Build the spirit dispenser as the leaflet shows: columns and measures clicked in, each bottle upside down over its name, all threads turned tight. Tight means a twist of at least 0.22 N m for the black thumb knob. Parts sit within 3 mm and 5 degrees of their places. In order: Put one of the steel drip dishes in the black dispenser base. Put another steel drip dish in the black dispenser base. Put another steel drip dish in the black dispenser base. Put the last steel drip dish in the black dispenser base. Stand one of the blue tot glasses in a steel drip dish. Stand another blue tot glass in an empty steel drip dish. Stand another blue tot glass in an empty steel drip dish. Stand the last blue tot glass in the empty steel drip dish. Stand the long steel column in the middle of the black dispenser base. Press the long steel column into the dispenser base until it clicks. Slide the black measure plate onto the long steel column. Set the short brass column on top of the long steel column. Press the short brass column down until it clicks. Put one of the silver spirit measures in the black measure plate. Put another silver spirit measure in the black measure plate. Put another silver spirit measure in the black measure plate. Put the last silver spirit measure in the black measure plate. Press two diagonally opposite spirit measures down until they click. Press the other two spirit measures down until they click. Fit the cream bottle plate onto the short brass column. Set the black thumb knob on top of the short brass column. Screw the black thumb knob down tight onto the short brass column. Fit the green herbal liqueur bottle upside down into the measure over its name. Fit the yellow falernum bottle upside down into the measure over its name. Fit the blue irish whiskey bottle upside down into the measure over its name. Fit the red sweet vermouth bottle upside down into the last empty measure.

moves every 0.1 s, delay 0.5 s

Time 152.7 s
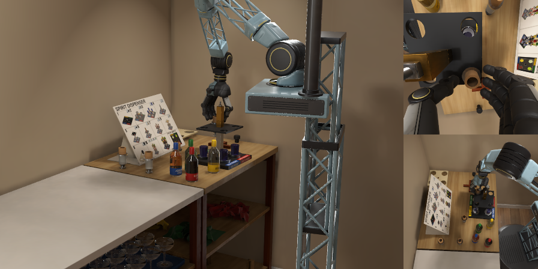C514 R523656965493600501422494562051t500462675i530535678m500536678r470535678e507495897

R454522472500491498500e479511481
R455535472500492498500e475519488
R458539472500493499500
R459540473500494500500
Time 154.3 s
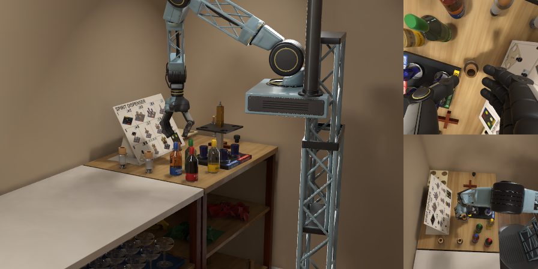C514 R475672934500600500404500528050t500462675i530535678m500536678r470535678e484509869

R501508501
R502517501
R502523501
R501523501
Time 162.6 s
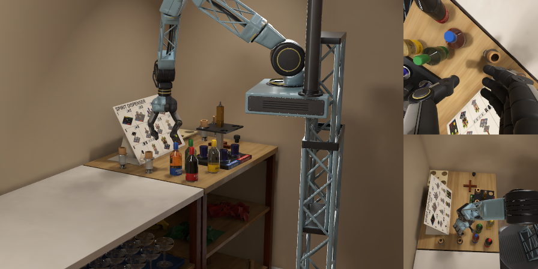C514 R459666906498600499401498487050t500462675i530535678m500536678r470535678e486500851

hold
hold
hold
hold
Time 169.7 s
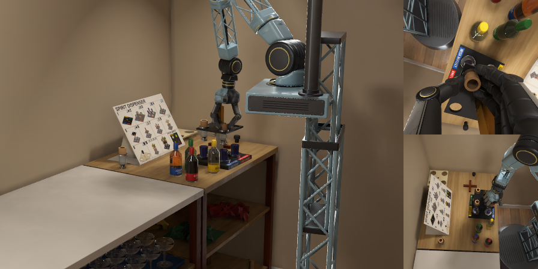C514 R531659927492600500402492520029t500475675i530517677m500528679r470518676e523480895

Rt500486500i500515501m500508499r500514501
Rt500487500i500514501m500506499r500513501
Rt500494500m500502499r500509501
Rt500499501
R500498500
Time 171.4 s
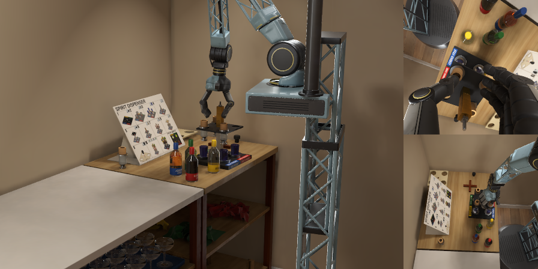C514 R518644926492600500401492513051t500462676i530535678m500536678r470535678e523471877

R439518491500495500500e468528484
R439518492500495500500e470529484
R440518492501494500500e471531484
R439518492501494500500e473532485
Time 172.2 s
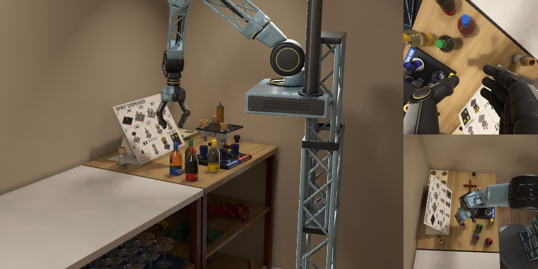C514 R468656919496600499400496497051t500462676i530535678m500536678r470535678e494491859

R442517493500495500500e481537493
R446516494500495501500e483535495
R458513495500496501500e487529497
R471509496e492519499
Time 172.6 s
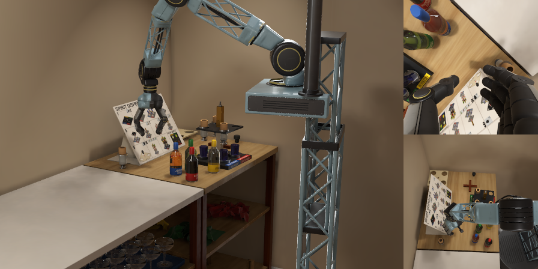C514 R442663916498600499401498489051t500462676i530535678m500536678r470535678e482505852

R485504499501499501500e497508501
Re500501501
hold
hold
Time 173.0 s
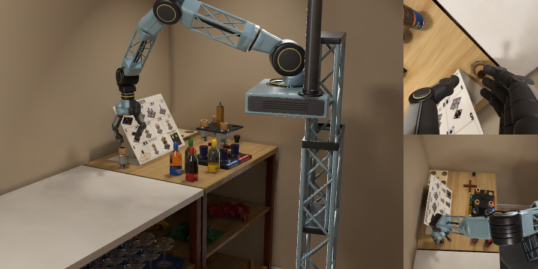C514 R417671913499600499402499481051t500462676i530535678m500536678r470535678e472525848

R500500500
hold
hold
R501509499
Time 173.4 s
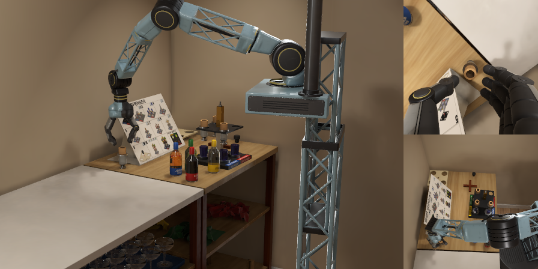C514 R413672912499600500402499480051t500462676i530535678m500536678r470535678e471527848

R502518499
R502524499
R500523500499499500500
R500518500
R500512501500500500500
R500505500
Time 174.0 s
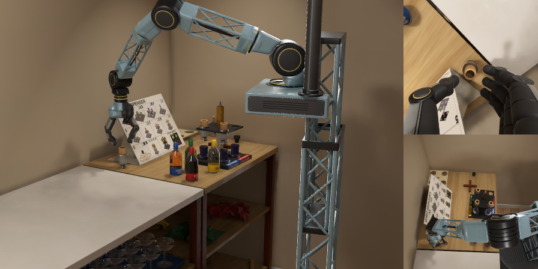C514 R413673912499600500402499480051t500462676i530535678m500536678r470535678e471528848

hold
R501500500
hold
hold
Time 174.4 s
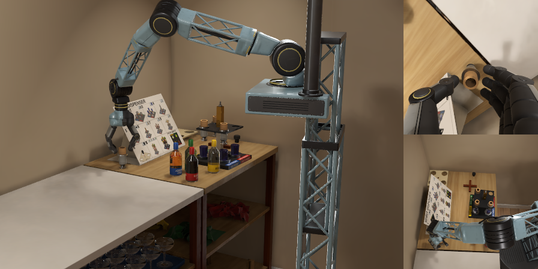C514 R413683912499600499402499479051t500462676i530535678m500536678r470535678e469535850

hold
Rt500504500i500497500m500497500r500497500
Rt500507500i500494500m500493500r500494500
Rt500510500i500490500m500490500r500490500
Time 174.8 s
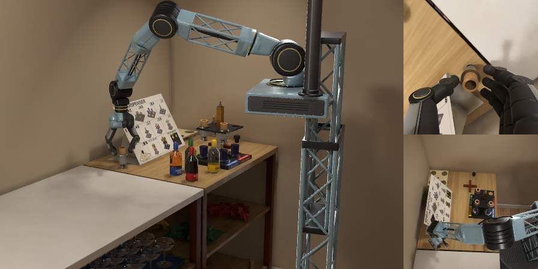C514 R413684912499600499402499479051t500462676i530535678m500536678r470535678e469535850

Rt500512500i500489500m500489500r500489500
Rt500501500i500501500m500500501r500500501
Rt500504499i500499500m500498500r500499500
Rt500507497i500498499m500496498r500498499
Rt500511497i500494499m500493498r500494498
R501493501500501500500
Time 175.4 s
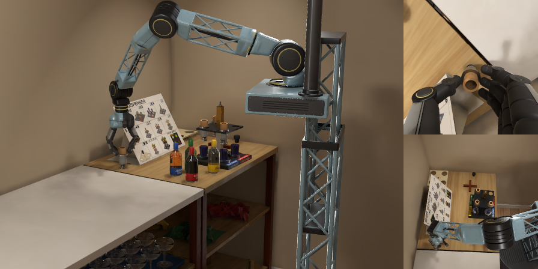C514 R413684912499600499402499479036t500469676i530528678m500529678r470528678e469535850

R502479501500503500500e505483498
R506463502500506500500i500498500m500491498r500498500e510470495
R513449504500508501500
R524445507500510500500m500490497
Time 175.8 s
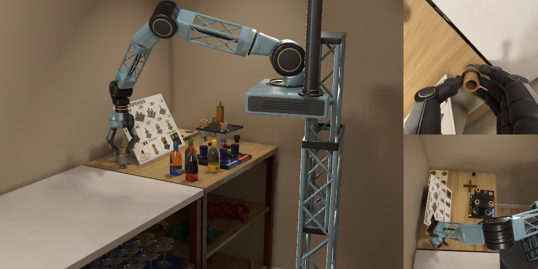C514 R413684912499600499402499479030t500474675i530524677m500527678r470524677e469535850

R533446509500511500500i500498499m500489497r500499500
R542454512500511500500e522456496
R549461515500511500500e524458501
R554467516500510499500e524462503
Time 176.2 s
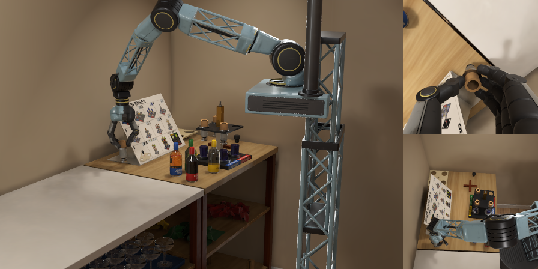C514 R415674913499600500401499485029t500476675i530521677m500529679r470521677e471529849

R556470516500510499500e523465503
R556472516500510499500e523467504
R557472517500510499500e524470505
R557473518500509499500e525471505
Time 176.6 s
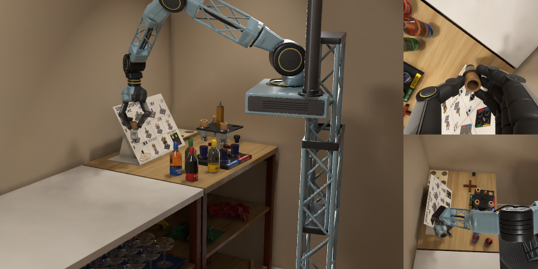C514 R433651918497600500400497502029t500476675i530520676m500529678r470520677e482505846

R556472517500509499500e526472506
R556472517500510499500
R557472517500510499500
R557473516500510500500
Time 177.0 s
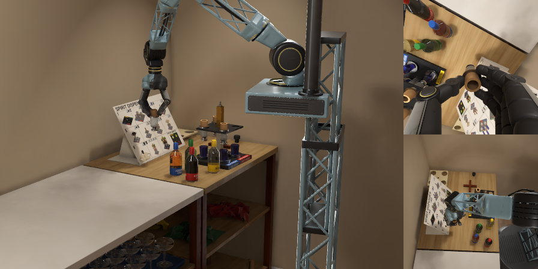C514 R453641923497600501401497515029t500476675i530519676m500528678r470520677e490494847

R556472516500510500500e529477506
R556472517500510499500e529478506
R557472517500510499500
R556473517500510499500
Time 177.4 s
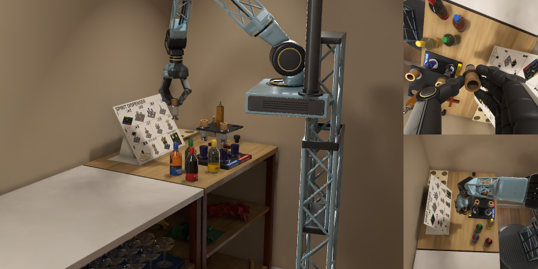C514 R480628931497600501405497530029t500476675i530519676m500528678r470520677e504479850

R556473517500509499500
R557474517500510499500e526485507
R558477518500511500500e525486509
R558491518500513500500e515494516
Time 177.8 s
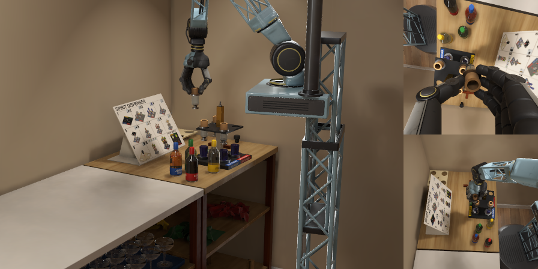C514 R500618937496600502409496542029t500476675i530519676m500528678r470520677e514471852

R554512516500515499500e501505527
R541534513500515499500
R525552508500514500500
R511559503500511500500
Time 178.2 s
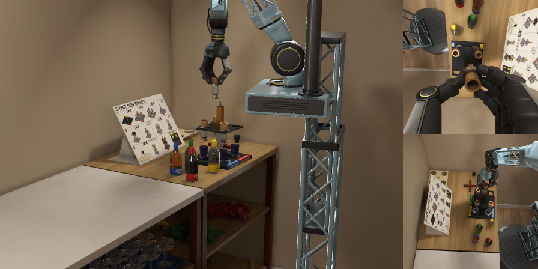C514 R524607943496600502416495555029t500476675i530519676m500528678r470520677e526463854

R504558500500509500500
R501548499500507500500e486524535
R500534500501505500500
R499519500501503501500
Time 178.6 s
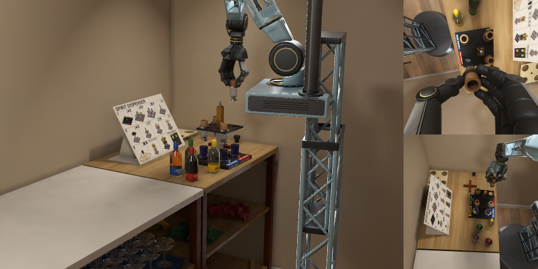C514 R544615949496600502429495571029t500476675i530519676m500528678r470520677e528464865

R499507499
hold
hold
hold
